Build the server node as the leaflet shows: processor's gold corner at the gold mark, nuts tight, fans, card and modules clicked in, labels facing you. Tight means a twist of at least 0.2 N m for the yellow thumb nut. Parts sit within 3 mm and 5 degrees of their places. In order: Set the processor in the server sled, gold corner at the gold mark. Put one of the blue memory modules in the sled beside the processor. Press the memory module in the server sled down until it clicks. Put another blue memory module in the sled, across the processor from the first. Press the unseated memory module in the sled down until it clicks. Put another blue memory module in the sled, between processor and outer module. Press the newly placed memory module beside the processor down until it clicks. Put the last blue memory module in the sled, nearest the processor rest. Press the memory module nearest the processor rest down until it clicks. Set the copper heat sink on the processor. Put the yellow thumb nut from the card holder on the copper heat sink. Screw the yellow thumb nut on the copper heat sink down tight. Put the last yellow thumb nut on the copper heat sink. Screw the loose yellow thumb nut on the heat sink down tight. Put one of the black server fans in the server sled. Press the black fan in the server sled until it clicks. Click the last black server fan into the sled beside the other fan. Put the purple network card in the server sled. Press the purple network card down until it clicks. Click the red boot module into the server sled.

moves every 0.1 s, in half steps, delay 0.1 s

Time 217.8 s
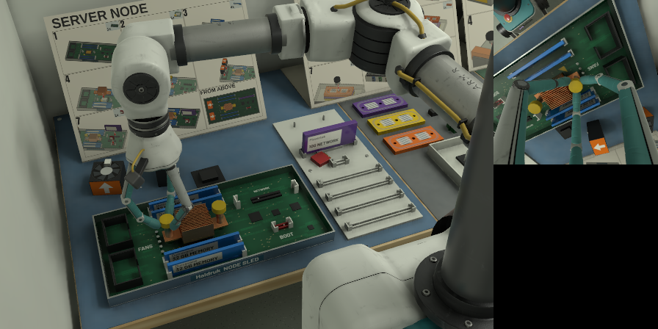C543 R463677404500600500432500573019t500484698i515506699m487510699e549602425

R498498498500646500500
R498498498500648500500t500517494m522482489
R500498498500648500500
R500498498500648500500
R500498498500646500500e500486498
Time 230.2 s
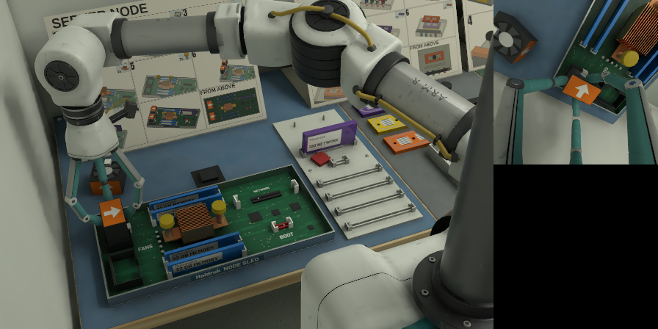C543 R438677409501600498533497406036t500479697i522514698m478513698e527598411

R502516496
R502518496
R502522496
hold
R500522496t500531488i456474479m543475479
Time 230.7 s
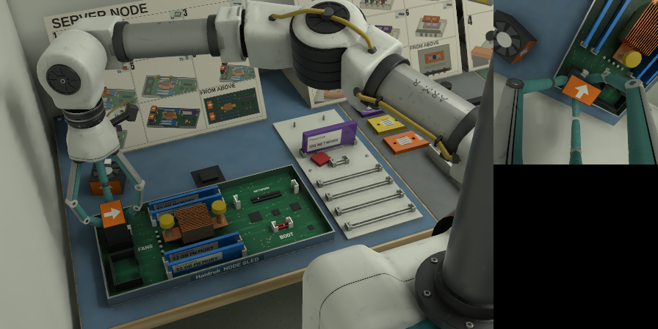C543 R438678409500600498533498406036t500478697i522513698m478513698e527599411

hold
hold
hold
R502508492
R502500492500500498500
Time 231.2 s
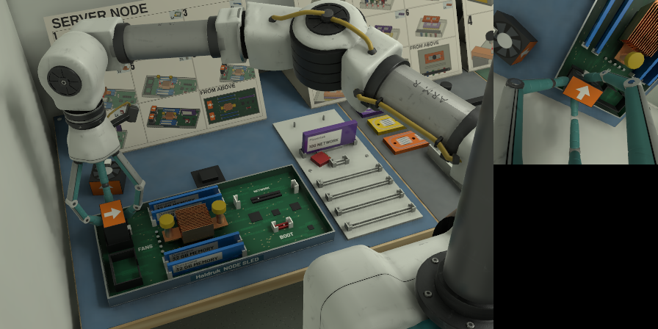C543 R438679410500600498533498406032t500481695i522509698m478509697e527599411

R502498492
R502498492t500521493i466483486m534483486
Rt500507498i488494497m512494497
Rt500499500i501500500m499500500
Rt500499500i501501500m499501500
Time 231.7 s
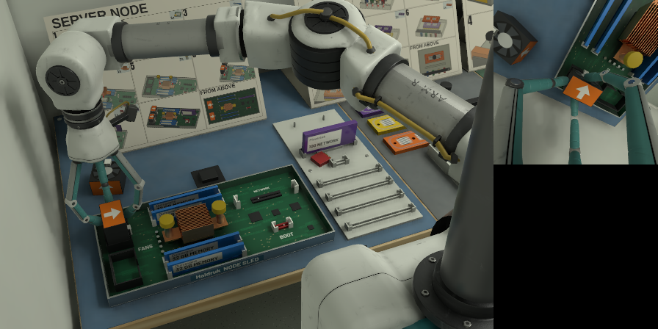C543 R438678410501600498533498406034t500479696i523510698m478510698e527599411

Rt500499500i501501500m499501500
Rt500499500i501501500m499501500
Rt500498500i502502500m497502500
Rt500498500i502502500m497503500
Rm498502500
hold
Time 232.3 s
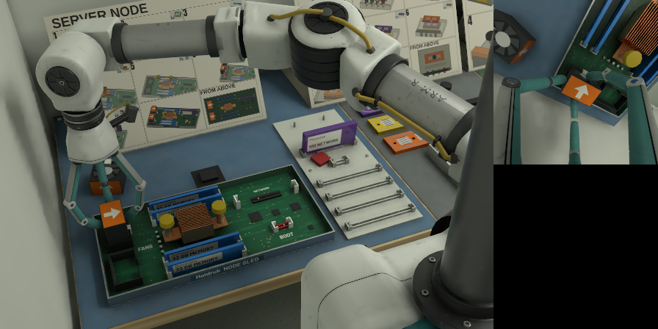C543 R438678409501600498533498406044t500475696i527512698m473513698e527599411

hold
Rt500501500m501499500
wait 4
R502492498
R502484498
R500472498
R500466498
R500466498
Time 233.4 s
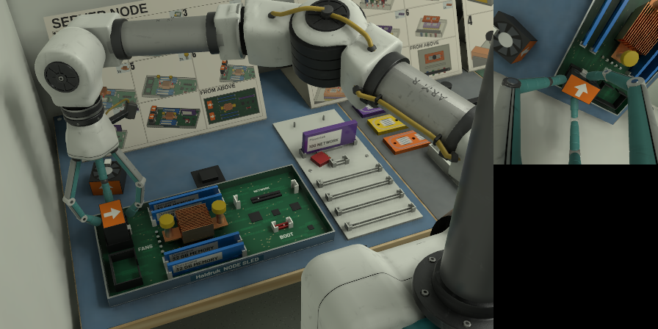C543 R438676409501600498533498406043t500475696i527512698m474512698e527598411

R500472498
R502482498t500498501i501501500m499502500
R502492496t500496503i498503501m501502501
R502498494502500500500t500502503i493500501m506499501
R502500492t500507502i490497501m509497501
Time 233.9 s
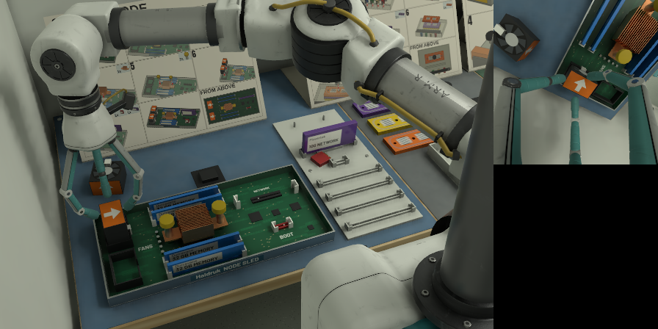C543 R438672409501600498533498406046t500472698i527514699m474514699e527595410

R504500492t500510501i490495501m510495501
R504500492502498502500t500504499i494496499m506497499
R504500492t500517494i479488492m521488492
R504500492t500503499i496498499m503498499
R501500490502500500500t500513496i485491494m515491494
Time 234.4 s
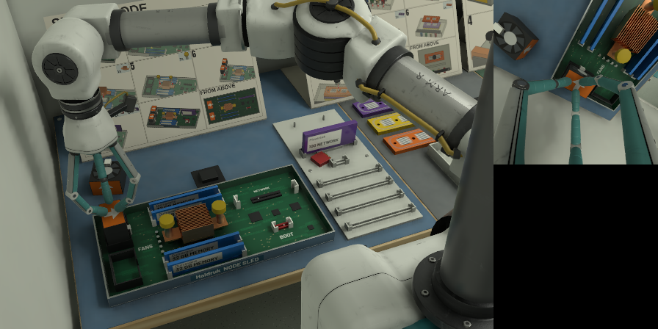C543 R439672408500600499533499406004t500490696i506504695m494504695e528595411

Rt500492504i510505504m491506504
hold
hold
hold
hold
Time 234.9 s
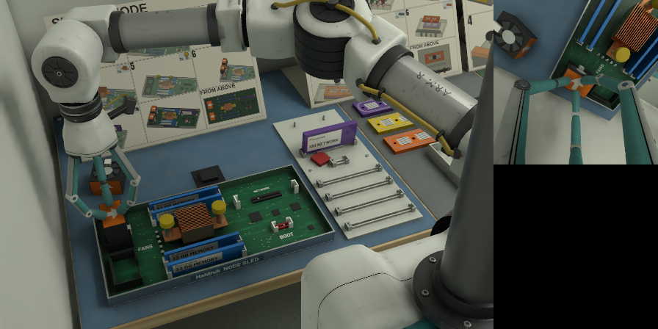C543 R439672407500600500533500406021t500483700i515508699m486509699e528595411

R502502498
R500508496
R500514498
R500518496
R500524496500500500500t500499500
R500530498i500501501m499500501
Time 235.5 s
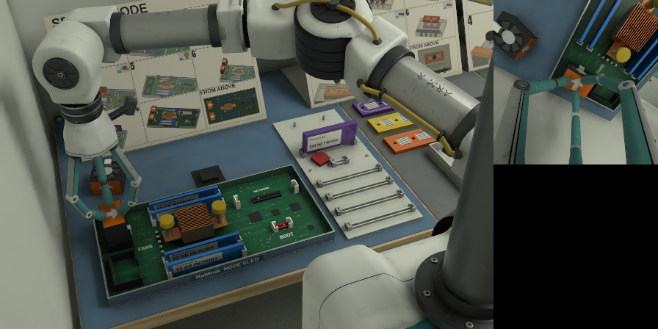C543 R439673407500600500533500406021t500483699i515508699m486509699e528595411

R500532498
R500534498t500505499i494498499m506497499
Rt500514496i482491494m517490494
Rt500524491i471484487m529483487
Rt500527489i470483484m530482484
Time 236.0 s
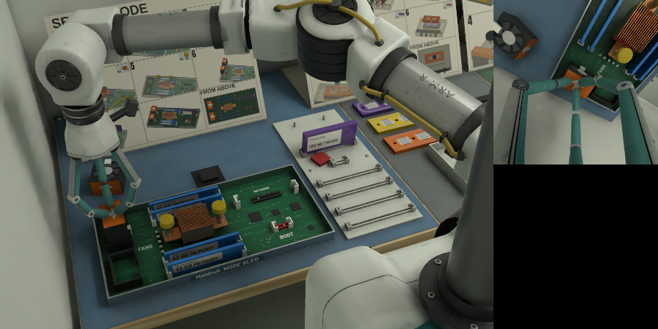C543 R438674408499600501533501406004t500487696i505503695m495502695e528595411

Rt500492505i511509505m489509505
Rt500489507
Rt500487507
R502522494t500487507i510508505m489509505
R500512498t500487506i510508504m490508504
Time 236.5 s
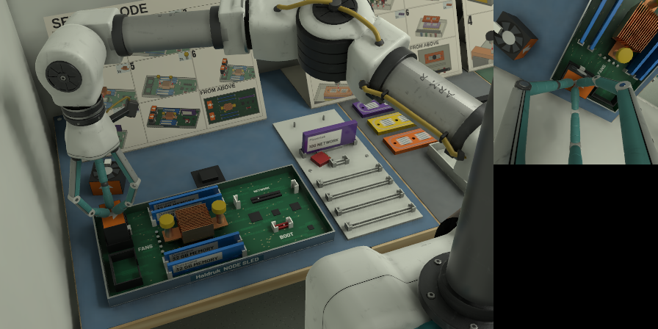C543 R439674407499600501533501406007t500489697i509504697m491503697e528595411

R500496502498498498500t500486506i510508504m489509504
R498478508t500485505i509507504
R497466518500490502500i507505503m493506503
R495460526500480506500t500491502i501500500m500499500
R494466532501466510500t500501497i500499498m500499498
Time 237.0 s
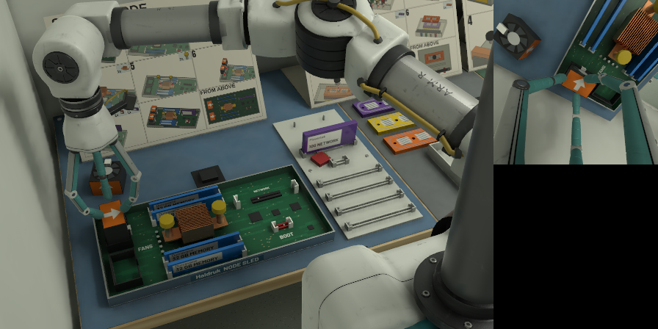C543 R438670409499600500536501407037t500473703i520513702m480513701e528594411

R490480541503454514500t500499496i504501498m497501498
R489492549503446516500t500494497i509505499m491505499
R489498553505444518500t500487499i513508500m487507500
R489500555507442518500t500485500i514509500m485508500
R489502555507442518500t500488500i511506500m489506500
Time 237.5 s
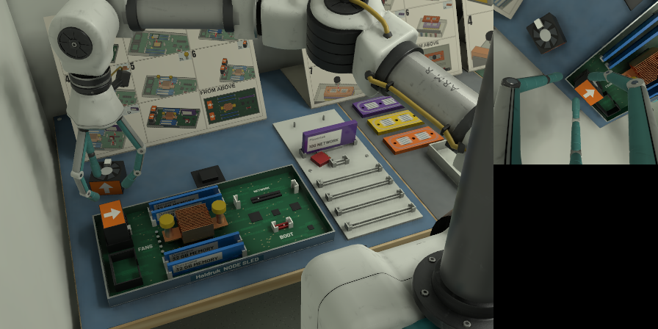C543 R436667418489599500564507423057t500464700i530518700m470517700e532594414

R489504555509442518500
R489504555511442517500
R489504553513442519500
R489504553513444519500
R487506555515444519500
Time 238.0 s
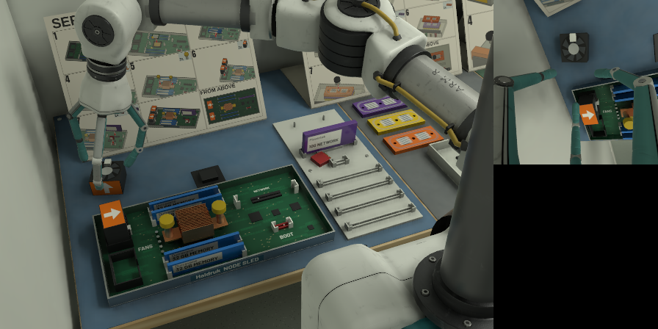C543 R433668430477597500587520455076t500455700i538522700m462522700e538599418

R487508555517444517500
R487510553519446517500
R487512549519448517500
R486520539515458515500
R483526527511470509500
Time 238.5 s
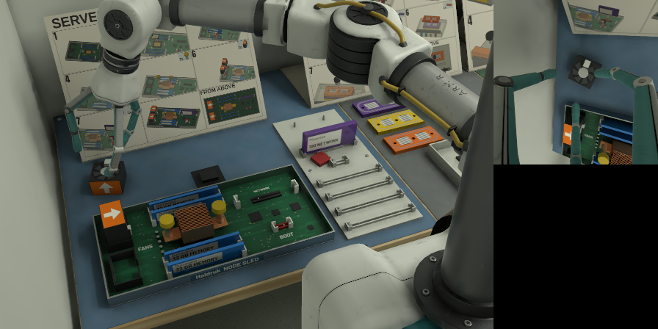C543 R429670441466594500594534493076t500455700i538522700m462522700e541604421

R487526515506484506500
R490516505
hold
R498502496
hold
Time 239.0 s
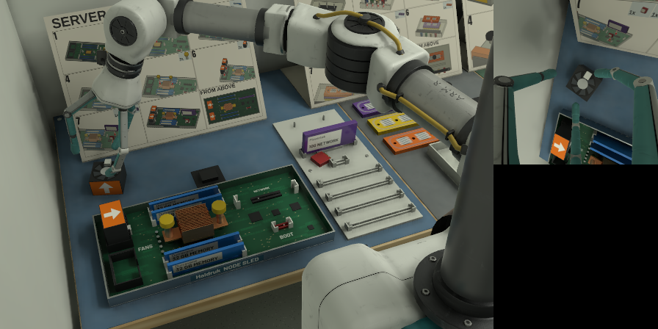C543 R427673444462593499593538503076t500455700i538522700m462522700e541608422

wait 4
R498498496
hold
hold
R496508494502498500500
R492516492502498498500
R488530493504498498500
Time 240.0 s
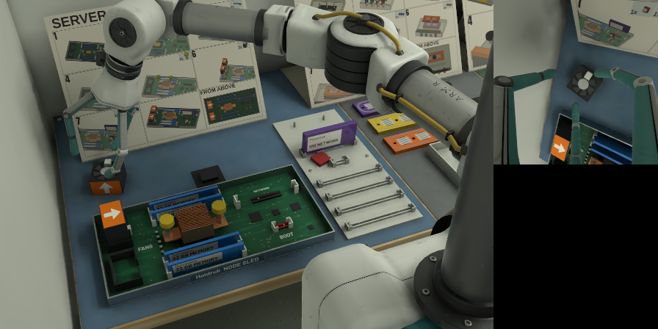C543 R427674443462593499593538504076t500455700i538522700m462522700e541608421

R484536493504498498500
R484538495
R486534495
R490528497
R492518496
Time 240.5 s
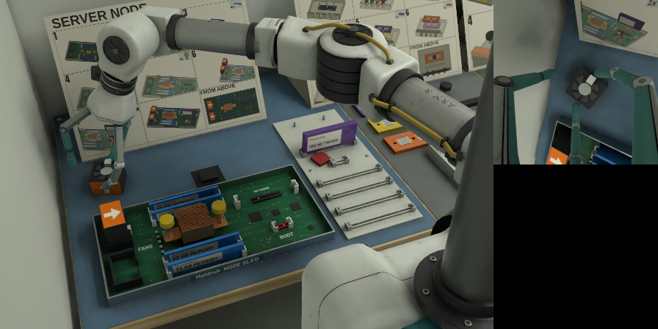C543 R424681443463593500593536505076t500455700i539522700m462522700e537612420

hold
hold
R500500498
Rt500503500i497499500m502499500
Rt500509500i495498500m504497500
Rt500505500
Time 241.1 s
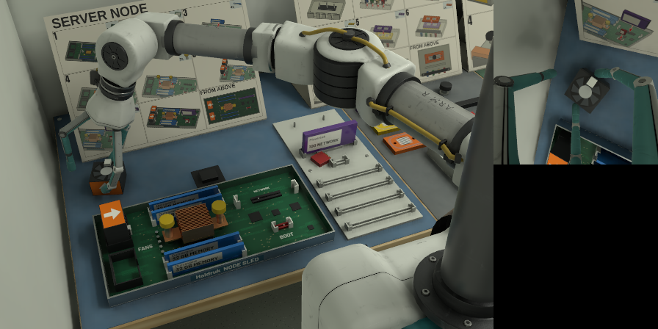C543 R423683443463593501593537505076t500455700i538522700m462522700e536613419

Rt500505500i500500499m504497500
Rt500504500i501500500m501500500
Rt500506499i493496499m506497499
Rt500510497i485491497m513493497
Rt500514496i478487495m521489495
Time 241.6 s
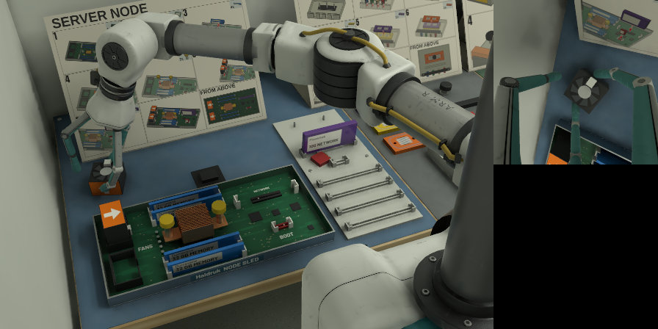C543 R423683443463593501593537505064t500466700i536521700m466519700e536613419

Rt500512497i478489495m522489495
hold
Rt500487504i495504501m504504501
Rt500484504i495505501m505505501
Ri493506501m506506501
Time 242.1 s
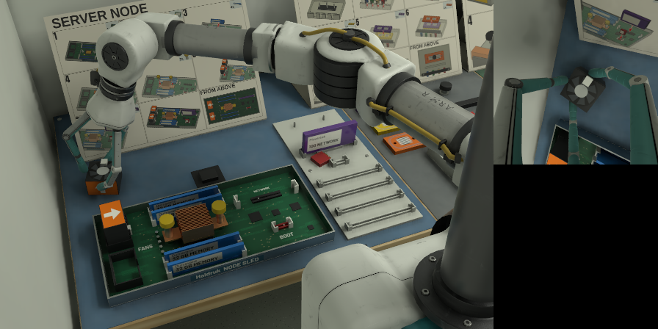C543 R423683443463593501593537505052t500476697i534513699m466513699e536613419

Rt500498501i492503500m508503500
Rt500502499i491501499m509502499
Ri490500499m510500499
Ri489499498
R500498496i488498498m511499498
R500490496i487497498m512498498
R502480498500502500500i486497498m513498498
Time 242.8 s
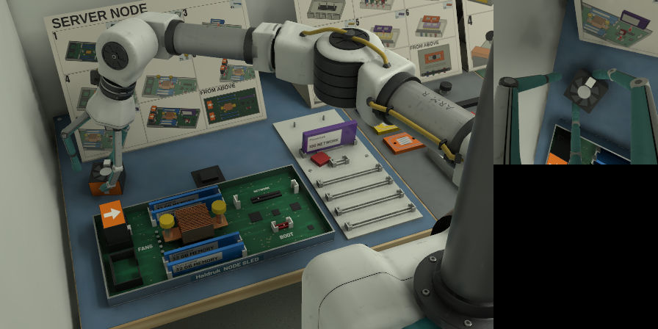C543 R423683443463593501593536505063t500465699i534520701m466520700e536613419

R518470501500518500500i485496497
R538466504498540500500m514497498
R560470507498562500500i484495497m515497497
R573480508496574500500i483495497m516496497
R568496506496570502500i483495496m517496496
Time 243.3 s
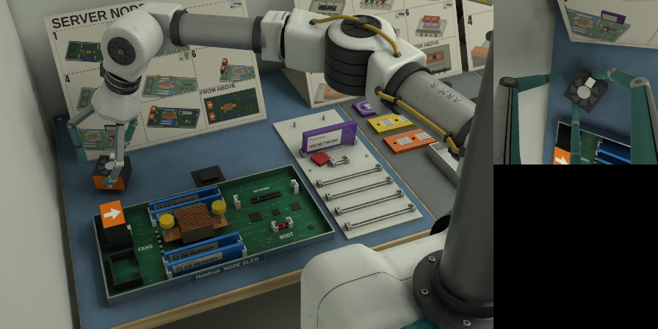C543 R428679444464593506592537489063t500465699i534519700m466519700e542608422

R556510505496556502500i482495496m517495496e541470516
R534514502498536502500i481496496m518495496e524484509
Ri480496496m519495496
Rm520496496
Ri479496496m521496496
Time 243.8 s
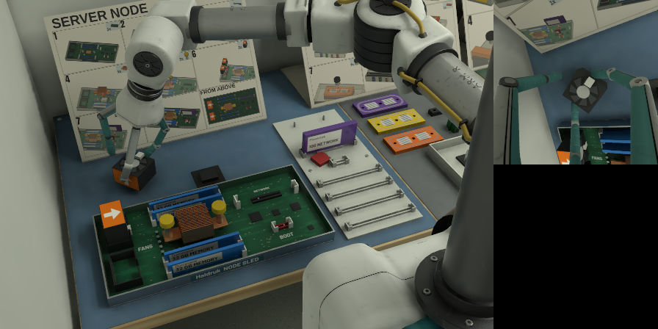C543 R439680446466593517582538457061t500465699i534517700m466518700e551602426

Ri478496496
R500496496m522496496
R500498496i477496495m523495495
R498502498498500498500i476496495m524495495
R498506498496500496500i475496495
R496512498494500492500m525495495
R496514498494500492500i474496495m526495495
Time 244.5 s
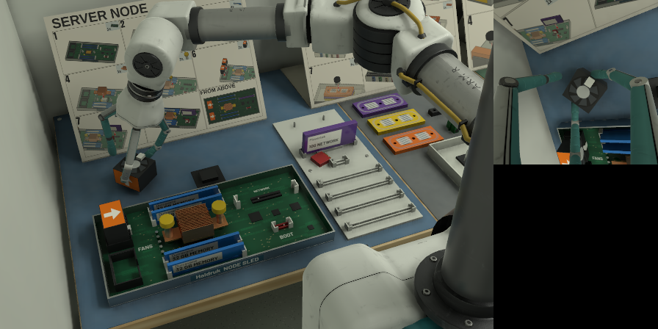C543 R439680446467593517582536456061t500465699i533517700m466518700e551602426

R496512498494500492500i473496494m527495494
R496508498
Ri472496494m528495494
Ri471496494m529494494
hold
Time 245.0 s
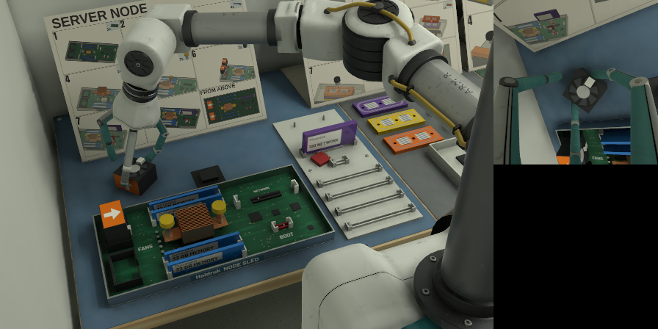C543 R438683446471595513584531455061t500465699i533518700m466518700e547605424

Ri470495493m530494493
Ri469495493m531494493
Rt500495501i473498494m527497494
Rt500490500i478501495m522500495
Rt500488500i482504496m518503496
Ri484504496m516504496
Ri485502496m515502496
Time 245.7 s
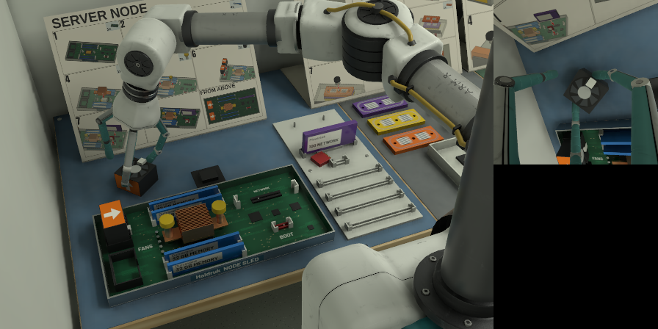C543 R438683446471595513584531455070t500456699i534521699m466520700e547605424

Ri487501497m514501497
Ri488500498m512499498
Ri490499498m511499498
Ri491498499m509498498
Ri492498499m508498499
Ri494498499m507498499
Ri495497500m505498500
Ri497497500m504498500
